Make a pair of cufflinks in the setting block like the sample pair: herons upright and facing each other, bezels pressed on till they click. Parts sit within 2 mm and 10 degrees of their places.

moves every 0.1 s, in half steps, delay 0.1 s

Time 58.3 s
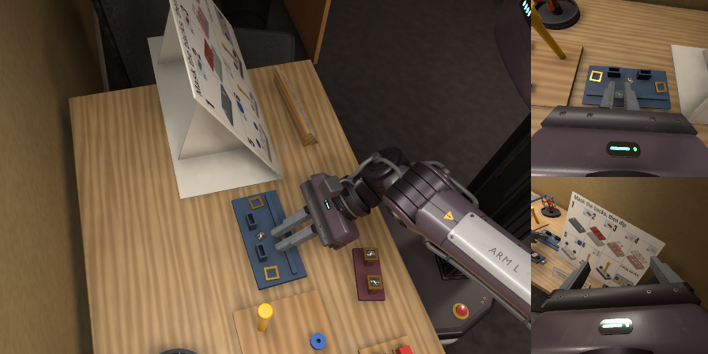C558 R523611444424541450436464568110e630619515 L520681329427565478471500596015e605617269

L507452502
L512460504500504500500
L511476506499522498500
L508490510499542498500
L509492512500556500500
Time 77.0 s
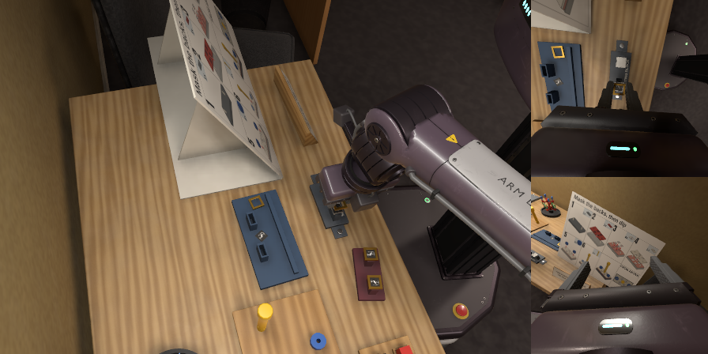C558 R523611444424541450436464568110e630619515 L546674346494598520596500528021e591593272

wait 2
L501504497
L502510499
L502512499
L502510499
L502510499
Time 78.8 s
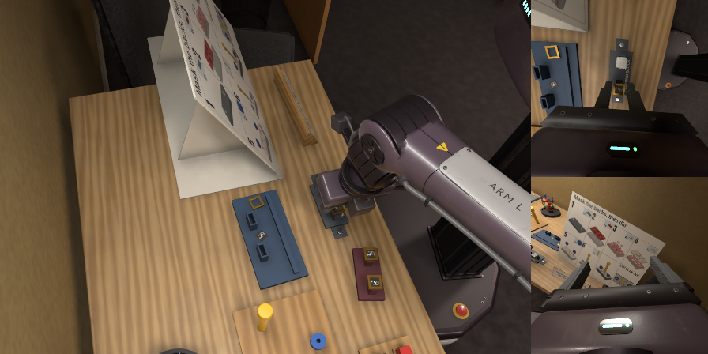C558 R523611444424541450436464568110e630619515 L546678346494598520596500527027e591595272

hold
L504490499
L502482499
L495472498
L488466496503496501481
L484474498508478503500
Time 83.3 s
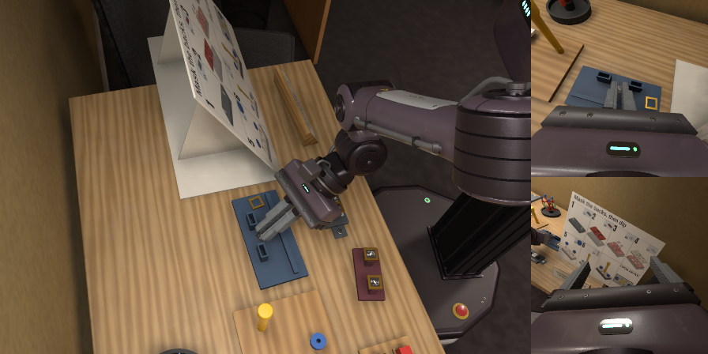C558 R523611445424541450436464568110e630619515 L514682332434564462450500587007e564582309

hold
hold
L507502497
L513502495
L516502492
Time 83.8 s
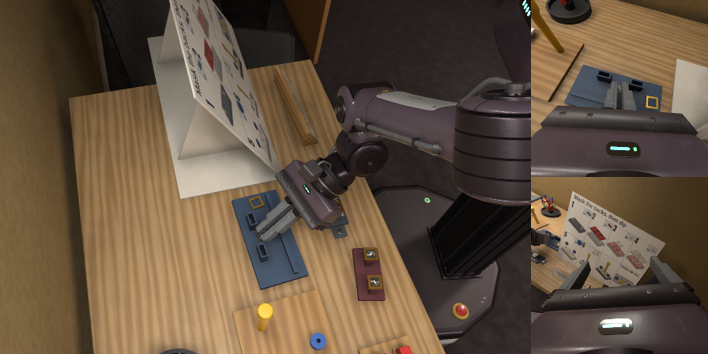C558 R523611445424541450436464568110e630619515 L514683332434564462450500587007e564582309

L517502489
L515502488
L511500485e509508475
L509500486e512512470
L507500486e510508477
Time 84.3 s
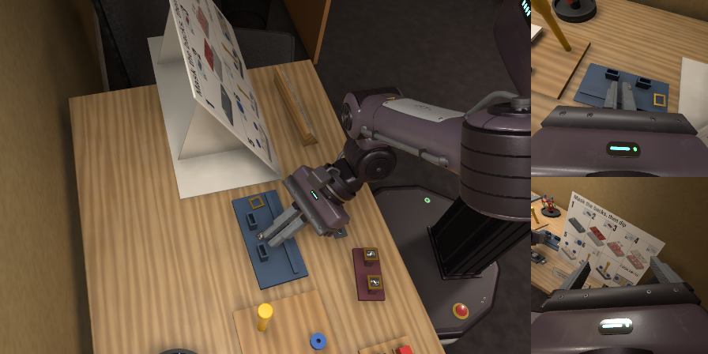C558 R523611445424541450436464568110e630619515 L517683329434564462450500587007e566582305

L505500490e505504490
Le502504495
hold
hold
L504500499
hold
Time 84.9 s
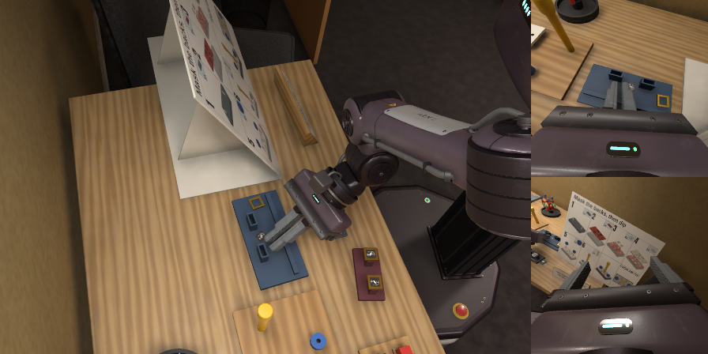C558 R523611445424541450436464568110e630619515 L518683328434564462450500587007e567584302

hold
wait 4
L504490500
L508478503502500499500
L520466512503500497500
L531462518505500491500
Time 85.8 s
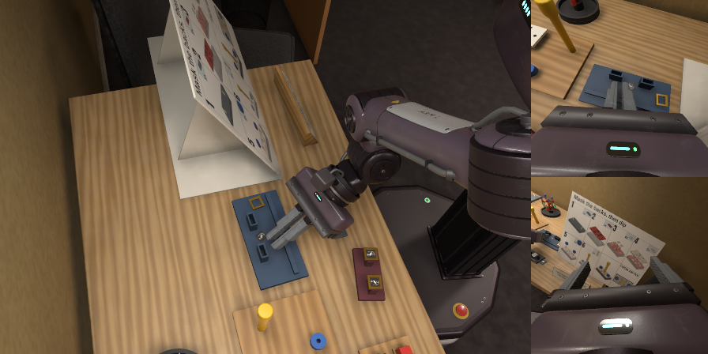C558 R523611445424541450436464568110e630619515 L518681329434565462450500587007e567583302

L534470521505500491500e504476500
L531482520505500491500e499474513
L520498513e495482519
L509508505e494490517
hold
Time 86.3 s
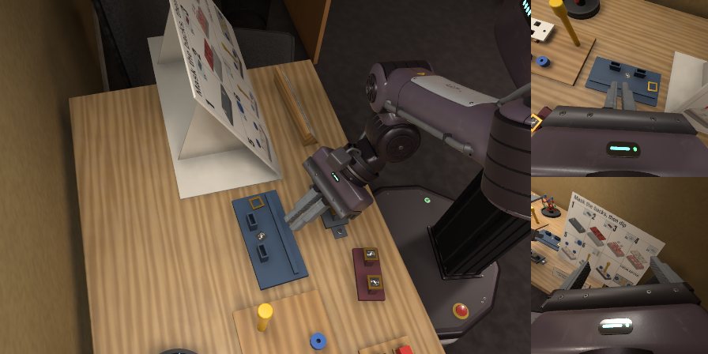C558 R523610445424541450436464568110e630619515 L526675334439571465450500587007e568576303

hold
hold
hold
hold
L485504495
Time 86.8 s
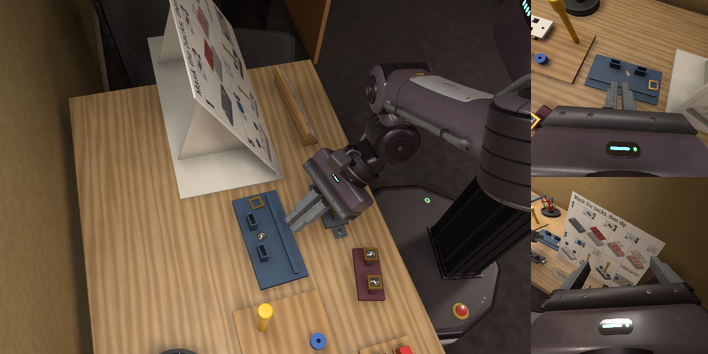C558 R523611445424541450436464568110e630619515 L526676334439571465450500587007e567576304

L469510493500502500500
L455514490500504500500
L451516489500504500500
L462518491e504522483
L481518495500502500500e502530484
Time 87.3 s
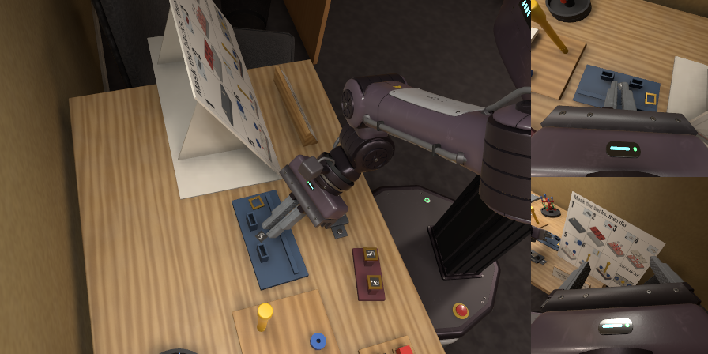C558 R523611445424541450436464568110e630619515 L515679332438571466452500588007e568578302

L495516498e502526488
L500514500e500524494
L504510499
hold
hold
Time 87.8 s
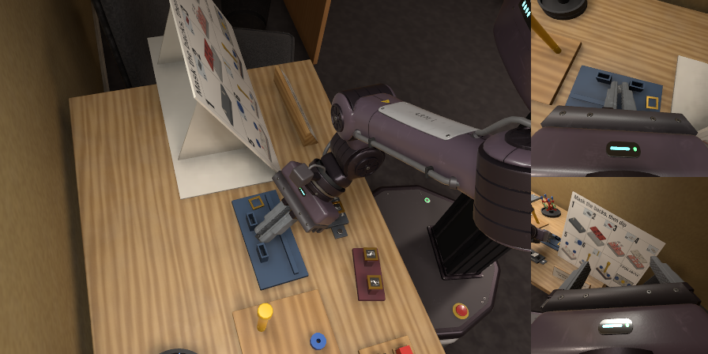C558 R524611445424541450436464568110e630619515 L514683332438570466453500588007e568584300

hold
L507504497
L513502495
L519502493
L520504492
L519504493
L515504494
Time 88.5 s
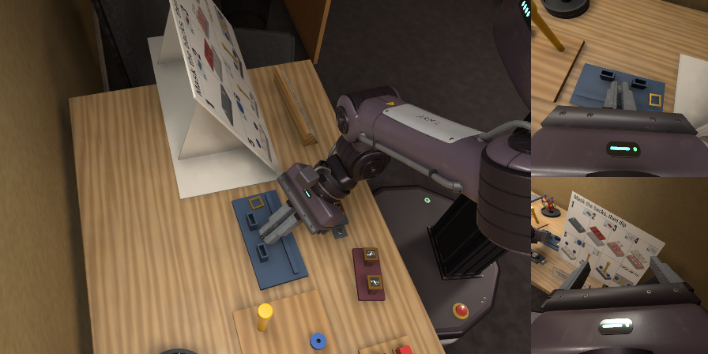C558 R523611445424541450436464568110e630619515 L516683331437570466453500588007e569584298

hold
hold
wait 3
L507502491
L509502484e508508482
L510504481e515516473
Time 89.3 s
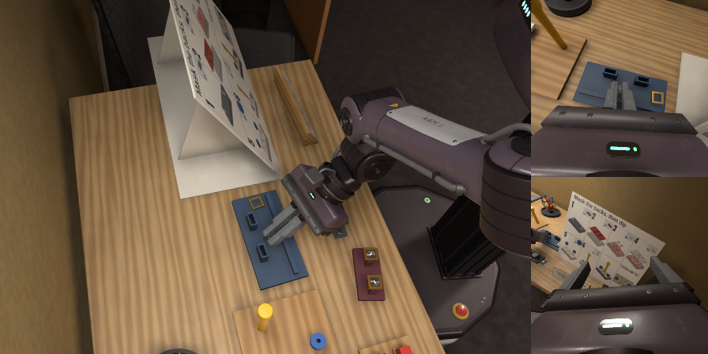C558 R523611445424541450436464568110e630619515 L517683330437570466453500588007e569584297

L510504481e516514474
L509504479e515510477
L509504479e515510477
L507504480e518514476
L508504482e517514478
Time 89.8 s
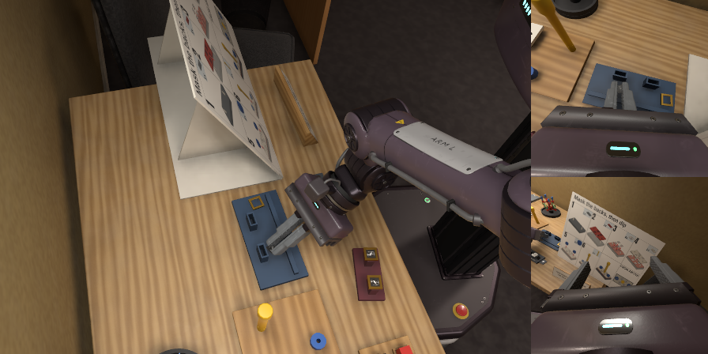C558 R523611445424541450436464568110e630619515 L519683326437570466453500588007e573586290

L509502479e512504482
L509502479
L508504482
L509504484e513508484
Le510512487
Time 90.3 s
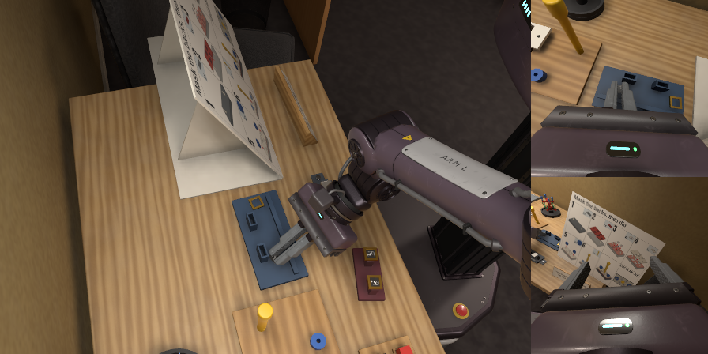C558 R523611445424541450436464568110e630619515 L520683321437570466453500588007e578588284

hold
hold
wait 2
L503492497
L503482497
L503468497
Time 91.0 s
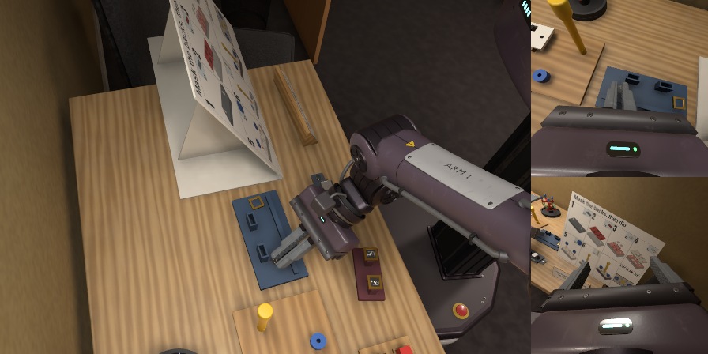C558 R523611445424541450436464568110e630619515 L520682320438571466453500588007e579589283

L504458500
L512454508499500503500
L524460516498500505500
L537484528497500508500e468492538
L544508534495500510500e447492568
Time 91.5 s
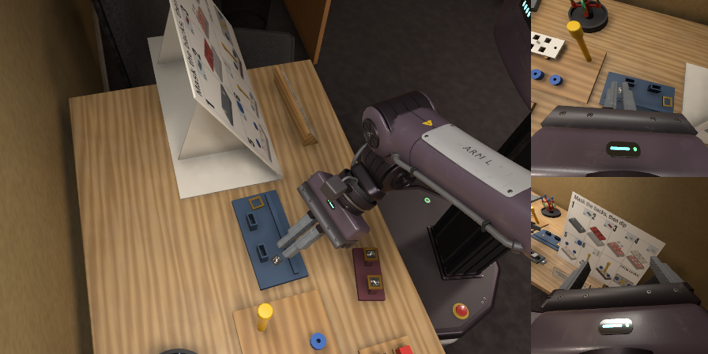C558 R523611444424541450436464568110e630619515 L523672322436569466453500588007e579585283

L531518524495500509500e453496566
L514520509e476498537
L506514500500500500500
hold
hold
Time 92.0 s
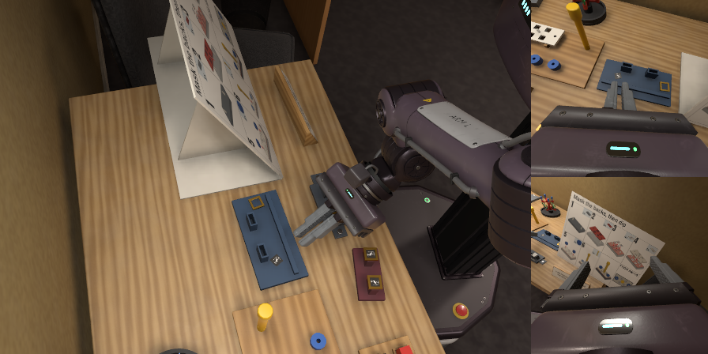C558 R523611445424541450436464568110e630619515 L529676327433565465453500588007e571584295

hold
hold
L491502493501500497500
L479508485503500497500
L469512476504502494500
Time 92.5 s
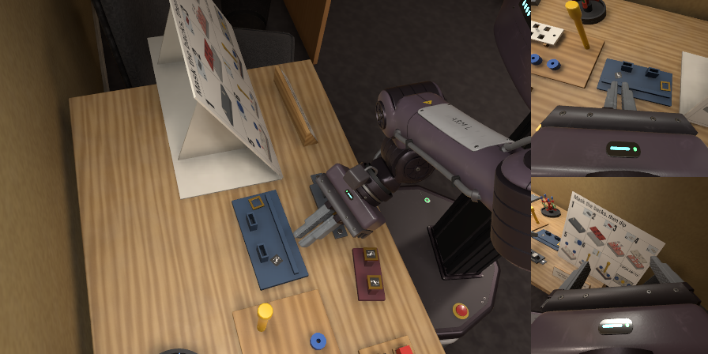C558 R523611445424541450436464568110e630619515 L528676326434566465453500588007e573584292

L464516473503502492500e530502460
L471516481504502494500e524512467
L485518489e515520477
L494516496e510522487
L500516500e500520496
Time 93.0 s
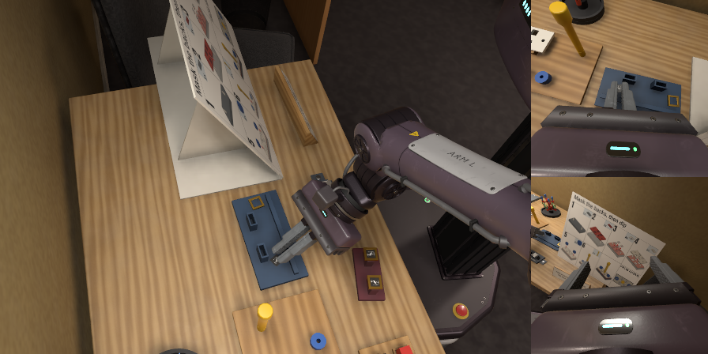C558 R523611444424541450436464568110e630619515 L520681322437570467454500589007e578585285

L502510499e497510499
Le500502500
L504502499
hold
hold
hold
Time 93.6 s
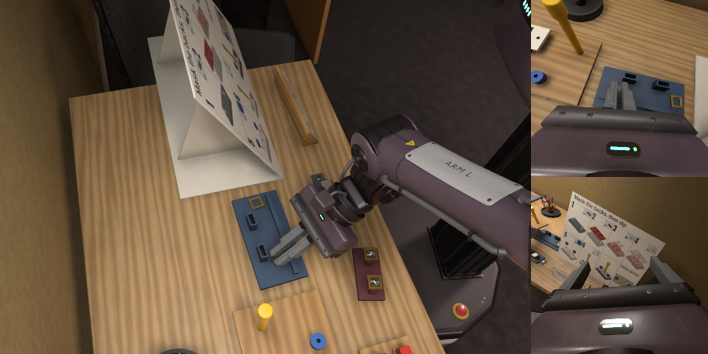C558 R523611445424541450436464568110e630619515 L520683322436570468454500589007e578588284

L508502493
L511502489501500497500
L511502485e513502484
L508502482e516506481
L503502481e516510481
L500502483e516508485
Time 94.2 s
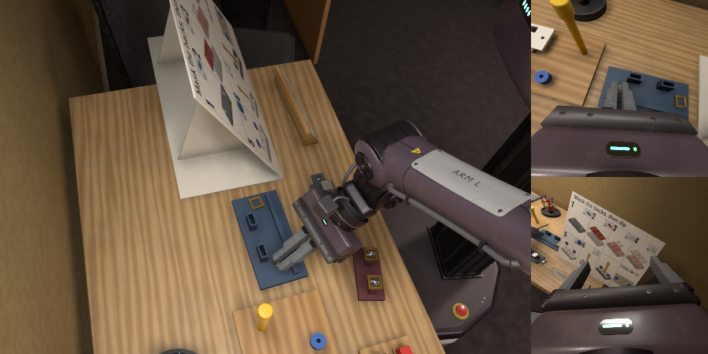C558 R523611445424541450436464568110e630619515 L521683319437570468455500589007e582589280

L500502485e510504487
L499502486e509502490
L501502491e503500497
Le498500501
hold
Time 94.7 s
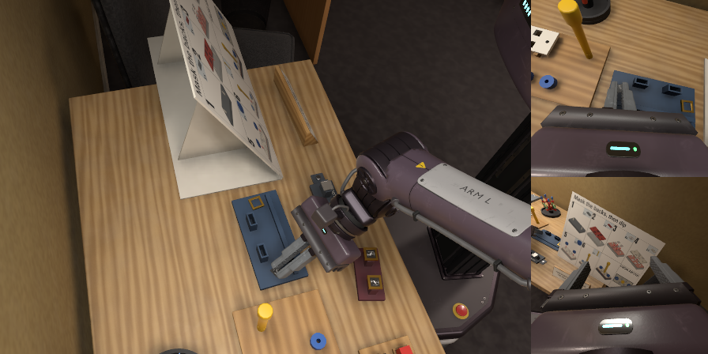C558 R523611445424541450436464568110e630619515 L520683316437571468455500589007e584589278

hold
hold
L505500496
L507498495
L506494498497500503500
L501488502495500509500
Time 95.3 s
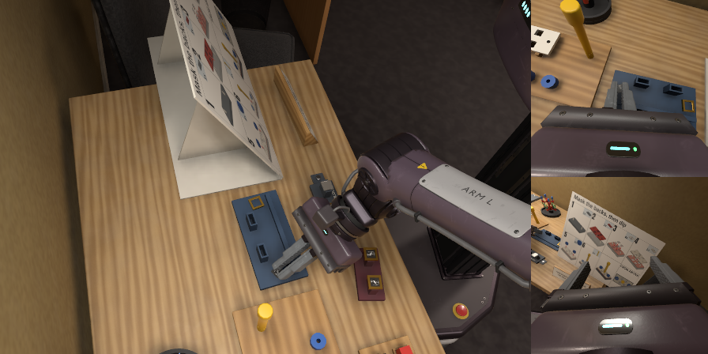C558 R523611444424541450436464568110e630619515 L521683316437570468454500589007e585589277

L498488505495500510500
L497492503497500508500
hold
hold
hold
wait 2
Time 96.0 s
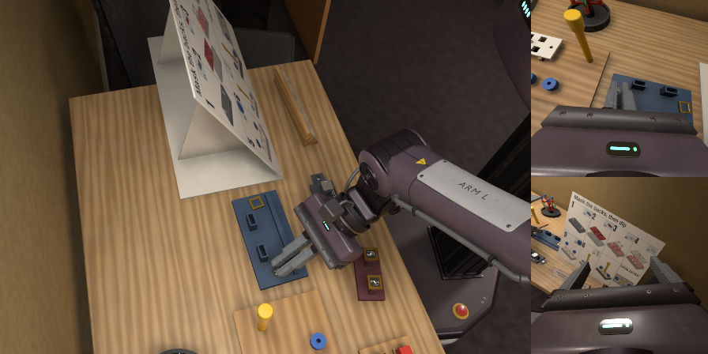C558 R523611444424541450436464568110e630619515 L520681316433565466455500589007e583590279

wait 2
L503504501
L501510502
L500510500
L502508499
L504504499501500502500
hold
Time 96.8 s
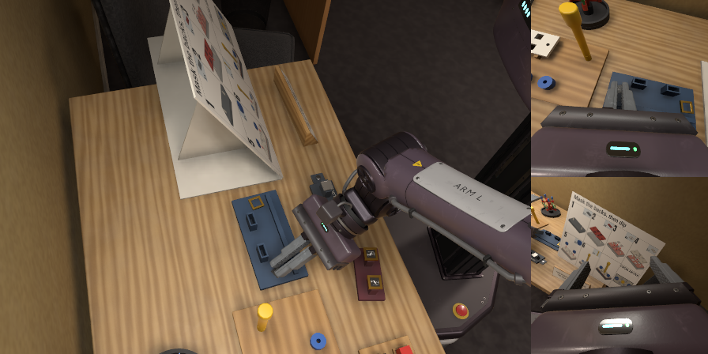C558 R523611445424541450436464568110e630619515 L520683317432565466455500589007e582591279

hold
hold
L498504494
L494502491
L494502490
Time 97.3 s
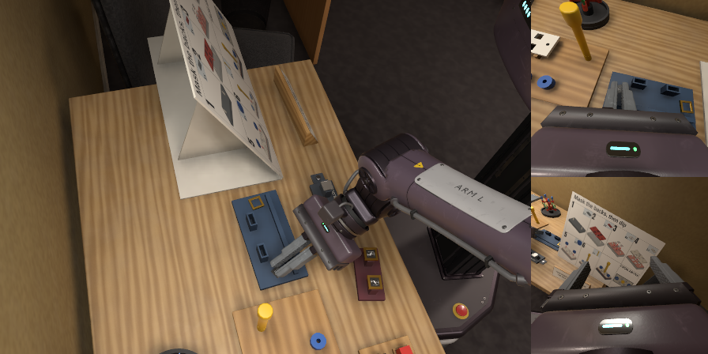C558 R523611445424541450436464568110e630619515 L520683317432564466455500589007e583590279

L494502490e507504491
L493502488e511508489
L493502488e510506492
L494502490e507502495
L494502491e504498499
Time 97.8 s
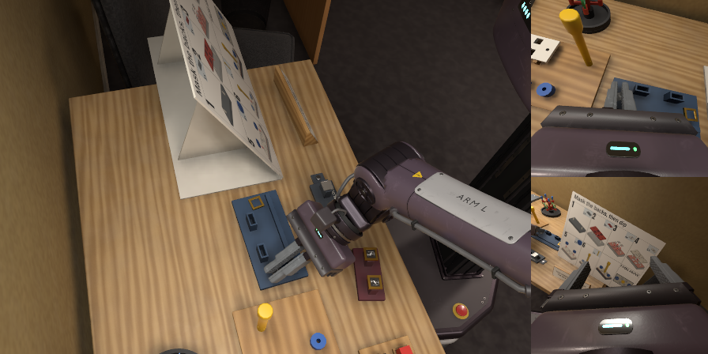C558 R524611444424541450436464568110e629620516 L517683314432565466455500589007e585591277

hold
hold
hold
hold
hold
L506490500
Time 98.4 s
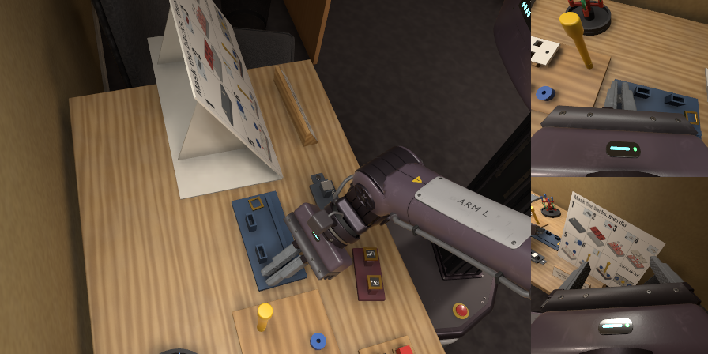C558 R523611445424541450436464568110e630619515 L516683313432565466455500589007e585591277

L512478502
L521466509
L534464516
L540470519498502501500
L537480518
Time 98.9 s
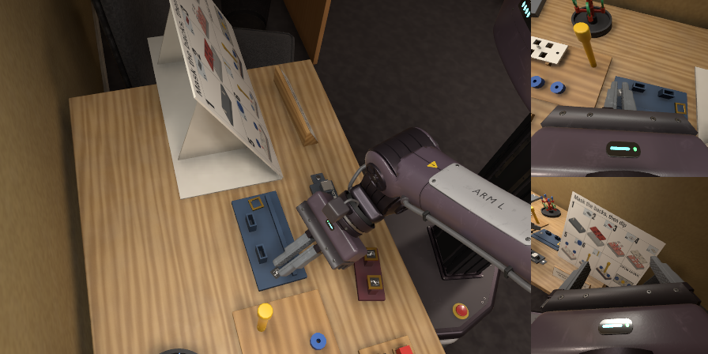C558 R523611444424541450436464568110e630619515 L522676316432565466455499589007e587590275

L524496512
L510508505
hold
hold
hold
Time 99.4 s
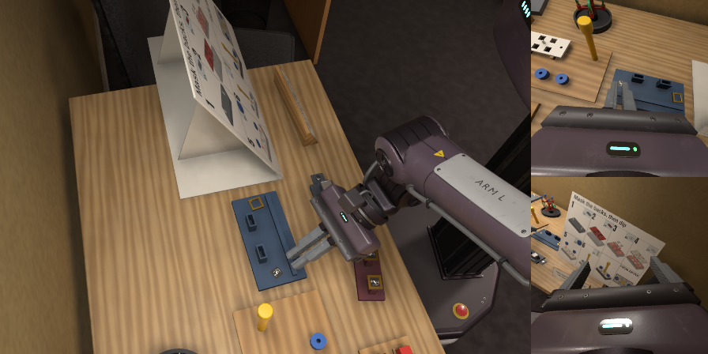C558 R523611444424541450436464568110e630619515 L526676318432565466456500590007e586592276

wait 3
L499496498500500500511
L495494498500498500500
L490504495500496500500
L483516494500494500500
L479518491502494499500
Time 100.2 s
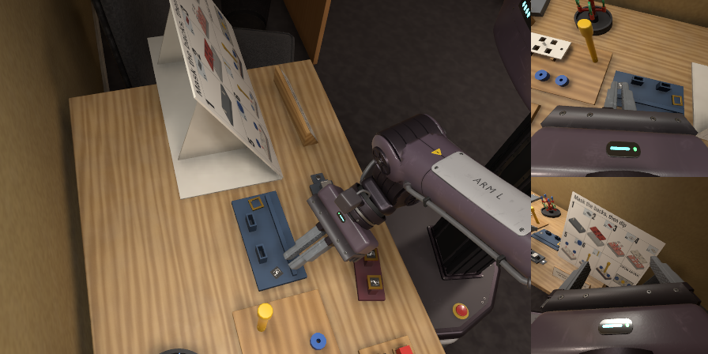C558 R523611444424541450436464568110e630619515 L524676317432565465454500589011e585592277

L479518491502494499500
L486514493500496500500
L492508497500496500500
L497502499
hold
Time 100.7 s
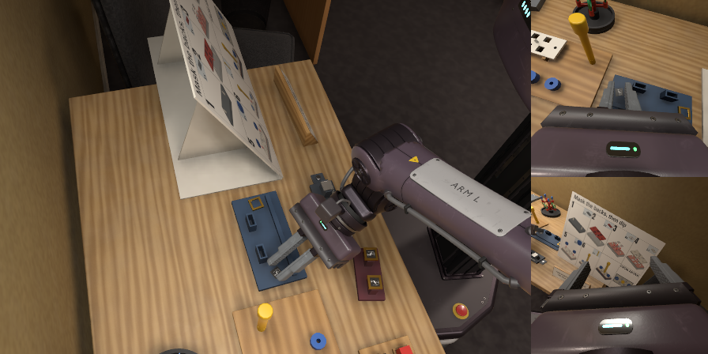C558 R523611444424541450436464568110e630619515 L519680315435565462450500586018e583594279

hold
hold
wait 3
L502506499501498502500
L504514499501496502500
L504514499
